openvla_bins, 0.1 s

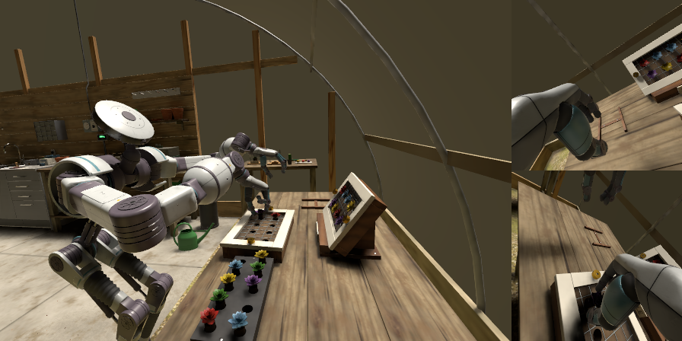R 19 175 1063, 14 99 6, 86 -15 48, 24, tips 21 27 153, 22 89 155, 9 54 86. L 111 11 1288, 40 91 15, -92 38 11, 50, tips 21 -23 154, 33 -93 154, 9 -93 154. Base. Camera 445, -6 -98 -18

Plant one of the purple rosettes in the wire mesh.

128 131 128 128 128 128 43 128 128 128 128 128 128 128 128 128 128 128 128 128 128 128 108 128 128 128 128 128 128 128 128 128 128 128 128
